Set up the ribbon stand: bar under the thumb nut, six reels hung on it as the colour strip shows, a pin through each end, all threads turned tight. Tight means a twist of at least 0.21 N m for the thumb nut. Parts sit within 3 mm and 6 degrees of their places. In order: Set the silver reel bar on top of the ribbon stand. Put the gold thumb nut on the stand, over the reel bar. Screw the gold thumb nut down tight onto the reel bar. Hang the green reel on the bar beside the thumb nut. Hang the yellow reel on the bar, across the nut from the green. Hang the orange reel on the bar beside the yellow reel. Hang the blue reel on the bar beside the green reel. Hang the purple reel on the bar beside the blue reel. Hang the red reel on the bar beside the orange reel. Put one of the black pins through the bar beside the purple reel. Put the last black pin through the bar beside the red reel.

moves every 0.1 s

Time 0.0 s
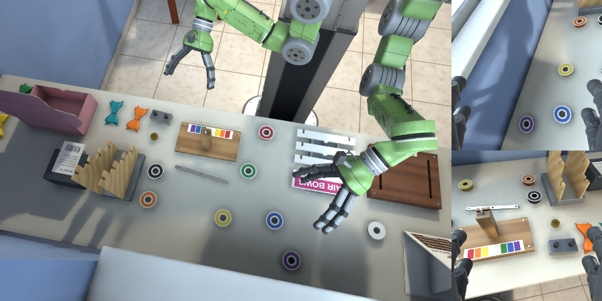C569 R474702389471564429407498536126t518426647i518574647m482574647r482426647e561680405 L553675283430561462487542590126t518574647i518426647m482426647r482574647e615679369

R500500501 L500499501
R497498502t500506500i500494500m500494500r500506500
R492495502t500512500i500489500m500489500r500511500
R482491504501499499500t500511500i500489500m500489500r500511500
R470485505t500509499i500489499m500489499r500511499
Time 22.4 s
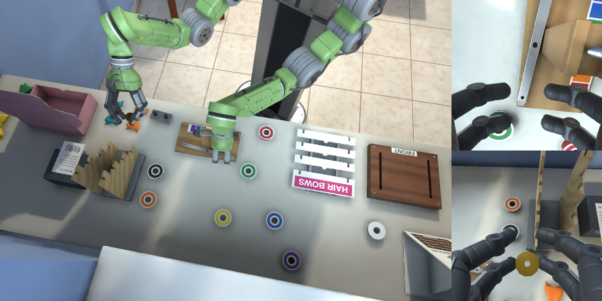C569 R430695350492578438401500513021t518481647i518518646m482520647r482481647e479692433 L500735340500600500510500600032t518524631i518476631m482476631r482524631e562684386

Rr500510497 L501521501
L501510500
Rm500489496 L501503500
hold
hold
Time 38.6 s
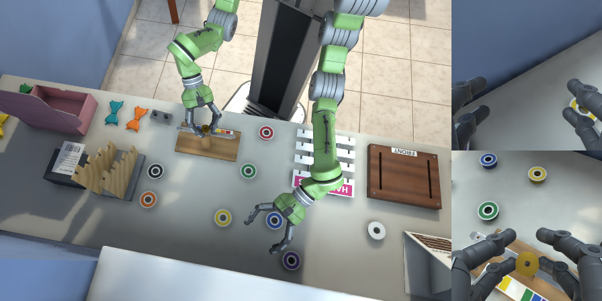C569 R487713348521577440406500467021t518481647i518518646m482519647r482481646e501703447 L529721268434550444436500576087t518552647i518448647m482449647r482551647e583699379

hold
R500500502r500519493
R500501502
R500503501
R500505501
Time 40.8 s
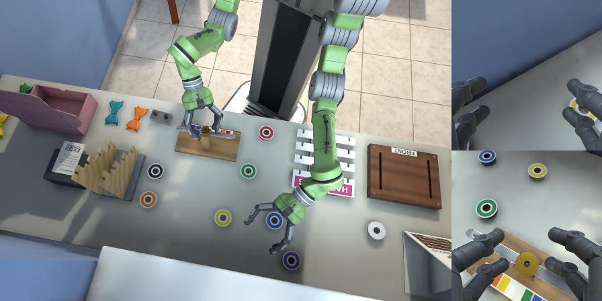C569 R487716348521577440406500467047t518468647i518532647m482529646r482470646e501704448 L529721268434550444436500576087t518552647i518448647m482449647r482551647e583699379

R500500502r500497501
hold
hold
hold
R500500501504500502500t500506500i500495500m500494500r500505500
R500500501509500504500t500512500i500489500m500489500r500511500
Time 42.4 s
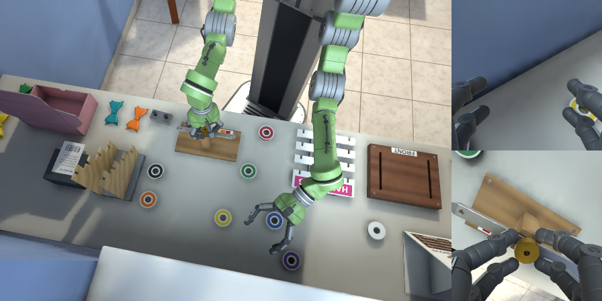C569 R486719351500600500408500461016t518484646i518516646m482515646r482484645e499681423 L529722268434550444436500576087t518552647i518448647m482449647r482551647e583699379

R500500502500461501500t500498501i500501501m500502501r500499501
R500500502500451500500
R500499501500446500500
R499499500500445500500
R500500501500445500500
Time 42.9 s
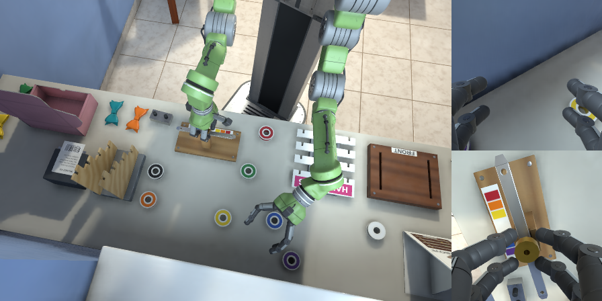C569 R486719351499600500468500405019t518483647i518518647m482517647r482482646e499683422 L529721268434550444436500576087t518552647i518448647m482449647r482551647e583699379

R500500501500444500500
R500499502500444500500
R500499502500445499500
R500500502500445500500
R500500501500444500500
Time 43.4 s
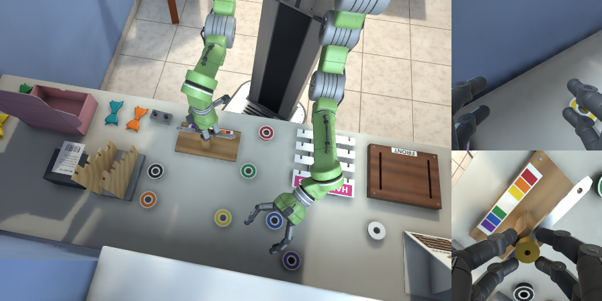C569 R486719351500600500562500422019t518483647i518518647m482517647r482482646e499684422 L529721268434550444436500576087t518552647i518448647m482449647r482551647e583699379

R500499501500444500500
R500499501500445500500
R500500501500445500500
R500499501500444500500
R500499502500444500500
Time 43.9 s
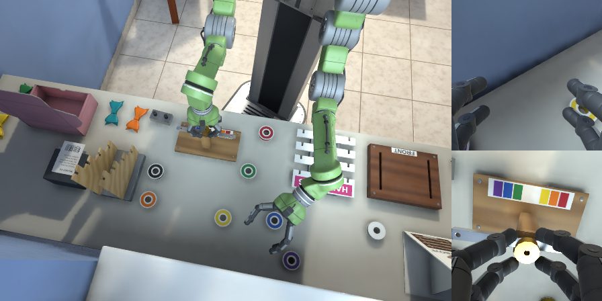C569 R486719351500600500600500500019t518483647i518518647m482517647r482482646e499684422 L529721268434550444436500576087t518552647i518448647m482449647r482551647e583699379

R500499502500444500500
R500500501500445500500
R500499501500445500500
R500499501499444500500
R500499502499444500500
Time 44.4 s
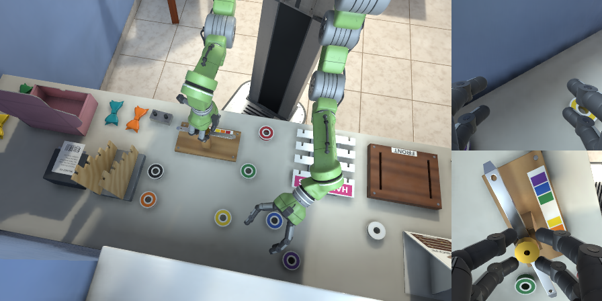C569 R486719351500600500545500589019t518483647i518518647m482517647r482482646e499684422 L529721268434550444436500576087t518552647i518448647m482449647r482551647e583699379

R500500502500444501500
R500499501500444501500
R500499501500444500500
R499499501500448500500
R499500502500467500500
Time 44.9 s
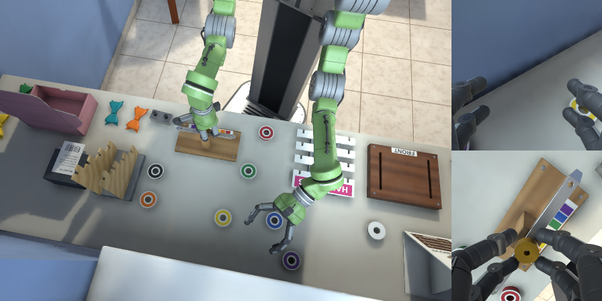C569 R486719351500600500458500591019t518483647i518518647m482517647r482482646e499684422 L529721268434550444436500576087t518552647i518448647m482449647r482551647e583699379

hold
R500499501500498500500
hold
hold
R500500502499502500500t500503500i500497500m500497500r500502500
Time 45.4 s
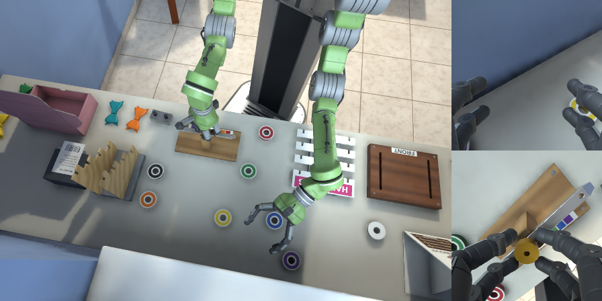C569 R486719351500600500441499581019t518483647i518518647m482517647r482482646e499684422 L529721268434550444436500576087t518552647i518448647m482449647r482551647e583699379

R500500502499505500500t500506500i500495500m500495500r500505500
R500499502500510500500e500494501 Le500501499
R500499501500517500500t500506500i500495500m500495500r500505500
R500499501500531500500t500506500i500495500m500495500r500505500
R500500501500545499500t500505500i500495500m500495500r500505500
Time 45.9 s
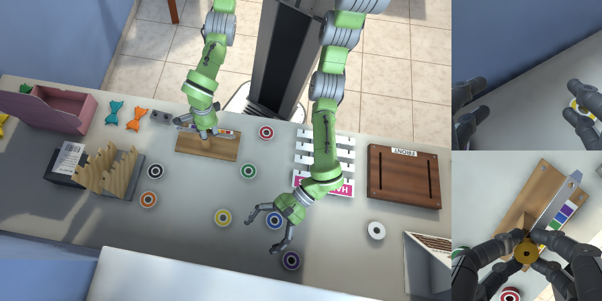C569 R486719351500600500458500591006t518490647i518512647m482512647r482488647e500682423 L529721268434550444436500576087t518552647i518448647m482449647r482551647e583700379

R500499501500552500500t500501500i500495500m500495500r500505500
R500499501500554500500i500495500m500500499r500505500
R500499501499554500500t500502499i500497500m500497499r500503500
R500499501499554500500t500507498i500495498m500492497r500505498
R500499501500553500500t500510496i500490495m500487495r500509495
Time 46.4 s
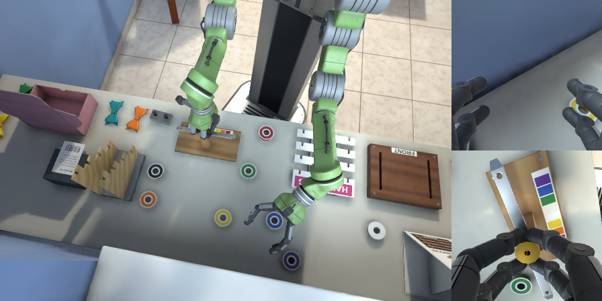C569 R486719351500600500548500588000t519492647i518508647m482510647r482492647e500676425 L529721268434550444436500577087t518552647i518448647m482449647r482551647e583700379

R500500501500553500500t500511495i500486493m500484493r500513493
R500499501500554500500
R500499501500554500500
R500499501499554500500e500496501
R500499501499554500500e500501500
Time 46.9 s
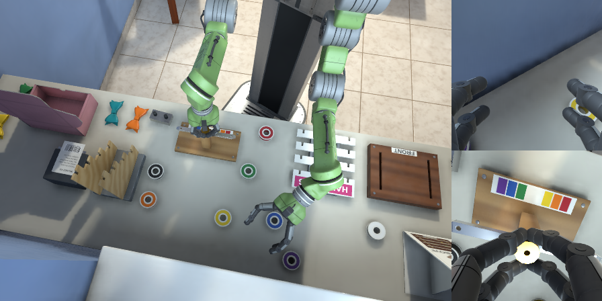C569 R486719351500600500599500510000t519495646i518507647m482506646r482494646e500671426 L529721268434550444436500576087t518552647i518448647m482449647r482551647e583700379

R500499501500554500500e499503499
R500499501500554500500e499502498 Le500497500
R500499501500554500500e499501498
R500499501499554500500e499500498
R500499501499554500500e499501499
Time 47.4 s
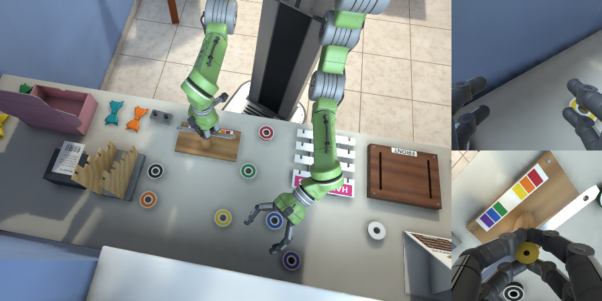C569 R486719351500600500565501424000t519495646i518507646m482506646r482494646e500672425 L529721268434550444436500577087t518552647i518448647m482449647r482551647e583699379

R500499501500554500500e499500499
R500499501500554499500e499500498
R500499501499554500500
R500499501499554500500e500498501
R500498501500554500500e500499500
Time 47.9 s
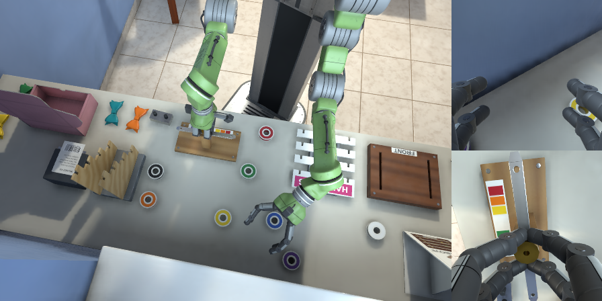C569 R486719351500600500465500406000t519495646i518507646m482506646r482494646e500672426 L529721268434550444436500576087t518552647i518448647m482449647r482551647e583700379

R500498501500554500500e499500499
R500499501500554500500e500501499
R500499501500554500500e500500500
R500498501500554500500e499500500
R500498501500554500500e500500500
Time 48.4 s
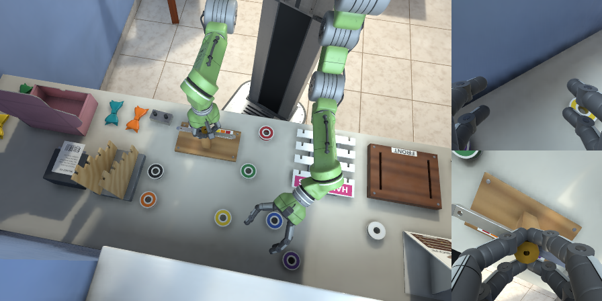C569 R486719351500600500403500476000t519495646i518507646m482506646r482494646e500672425 L529721268434550444436500576087t518552647i518448647m482449647r482551647e583700379

R500499501499554500500e500499500
R500499501500554500500
R500498501500550500500e500494500
R500498501500532500500
R500498501500513500500
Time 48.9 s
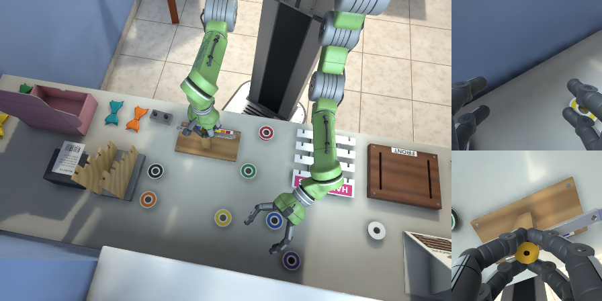C569 R486719351500600500418500557000t519495646i518507646m482506646r482494646e500670426 L529722268434550444436500576087t518552647i518448647m482449647r482551647e583700379

hold
Rt499508497i500489495m500489496r500510496
hold
R500499501499496500500t499504498i500494497m500494497r500506497
R500499501499489500500t500496499i500502499m500503499r500498499
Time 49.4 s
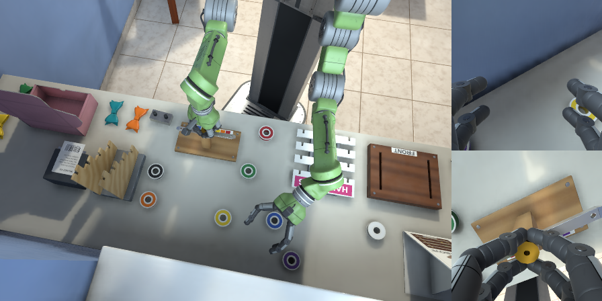C569 R486719351500600500417500556000t519495646i518507647m482506646r482493646e500670426 L529721268434550444436500576087t518552647i518448647m482449647r482551647e583700379

R500499501500472500500t500491500i500507500m500509500r500492500
R500499501500455500500t500490500i500508500m500510500r500492500e499510496 Le500499499
R500499501500446500500t499491501i500508500m500510501r500492501
R499500501500444500500t499496500i500504500
R499499501500443501500t500499500i500501500m500501500r500499500
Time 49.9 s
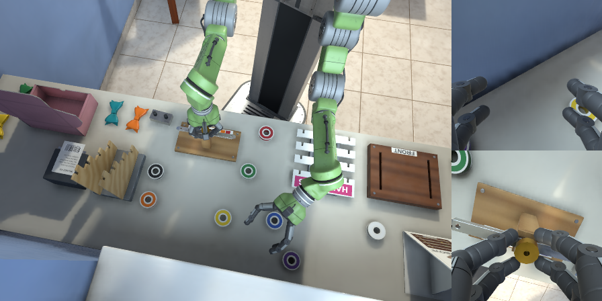C569 R486719351500600500403500475017t518483646i518516646m482517647r482484647e500674425 L529721268434550444436500576087t518552647i518448647m482449647r482551647e583700379

R500499502500443500500t500501500m500499500
R500500502500444500500r500501500
R500500502500444500500e499503499
R500500501500444500500
R500499501500444500500e500500498
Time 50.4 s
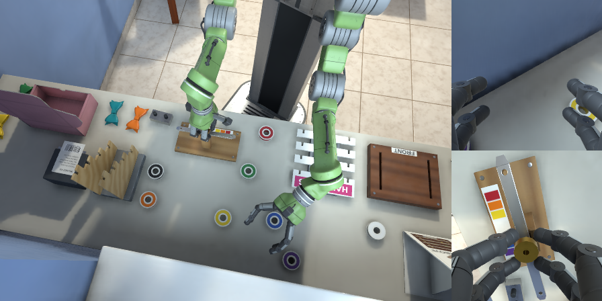C569 R486719351500600500470500405015t518485646i518516646m482516646r482485647e500677424 L529721268434550444436500577087t518552647i518448647m482449647r482551647e583699379

R500500501500444500500
R500499501500443500500e499500499
R500500502500443500500e500498500 Le500499499
R500499502500444500500
R500500502500444500500e500500499 Le500502499
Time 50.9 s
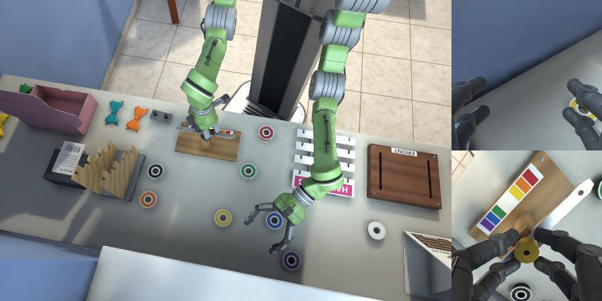C569 R486719351500600500565500424015t518485646i518516646m482516646r482485647e500678424 L529721268434550444436500577087t518552647i518448647m482449647r482551647e583699379

R499499501500444500500e500499498
R499499501500444500500e500499498
R500500501500444500500e500500498
R500499501500443500500e500500499
R500499501500443500500e500500499
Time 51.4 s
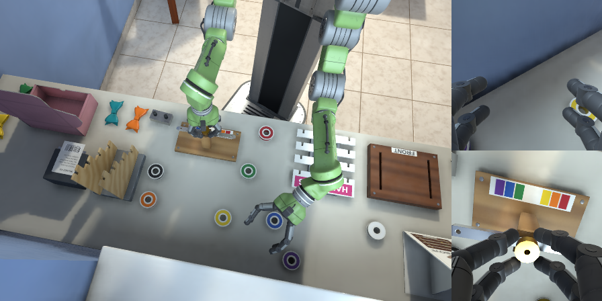C569 R486719351500600500599500515015t518485646i518516646m482516646r482485647e500677424 L529721268434550444436500576087t518552647i518448647m482449647r482551647e583699379

R500499501499444500500e500501499
R500500502499444500500e500502500
R500500502500444501500e500501499
R500499501500443501500e500499498
R500499501500443500500e500500499
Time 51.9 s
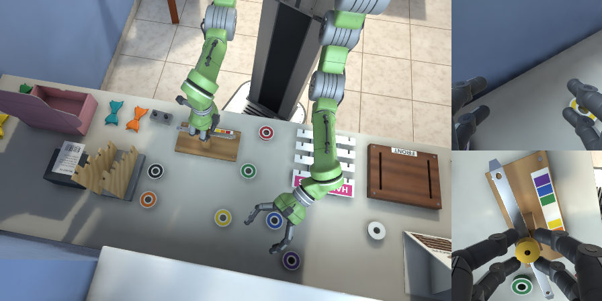C569 R486719351500600500549500587015t518485646i518516646m482516646r482485647e500678424 L529721268434550444436500576087t518552647i518448647m482449647r482551647e583699379

R500499502500444500500e500500500
R500499502500444500500
R500499501500443500500
R500500501500443500500
R500500501500448500500
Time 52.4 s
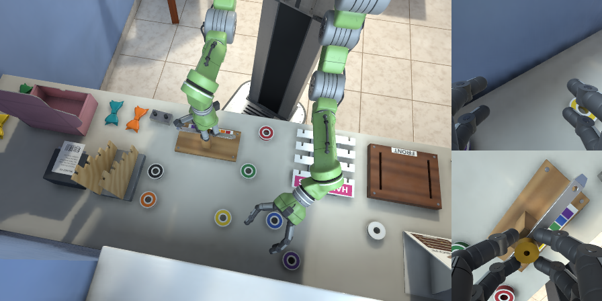C569 R486719351500600500443500583015t518485646i518516646m482516646r482485647e500680423 L529721268434550444436500576087t518552647i518448647m482449647r482551647e583699379

R500499501500467500500
R500499501500487500500
hold
hold
R500499501499502500500t500502500i500498500m500498500r500503500
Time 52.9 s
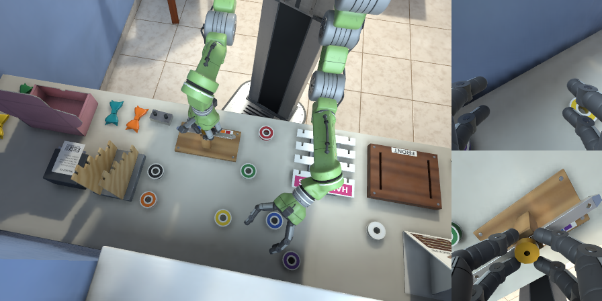C569 R486719351500600500428499570015t518485646i518516646m482516646r482485647e500682423 L529721268434550444436500576087t518552647i518448647m482449647r482551647e583699379

R500499501499505500500t500505500i500496500m500495500r500505500
R500499502500510500500i500496500r500505500
R500499502500517500500t500505500i500495500m500495500r500505500
R500500501500532499500t500505500i500495500m500495500r500505500
R500500501500546499500t500505500i500495500m500495500r500505500
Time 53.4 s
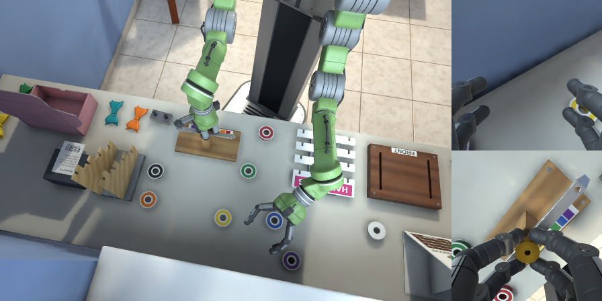C569 R486719351500600500458500591002t518491647i518510647m482510647r482491647e500680423 L529721268434550444436500576087t518552647i518448647m482449647r482551647e583699379

R499500502500553500500t500501500i500499500m500498500r500501500
R500499502500555500500t500503498i500496498m500494497r500505497
R500499501500556500500t500506496i500491495m500489494r500510494
R500499501500556500500t500509496i500489495m500487494r500512494
R500499501500555500500i500490495m500489495
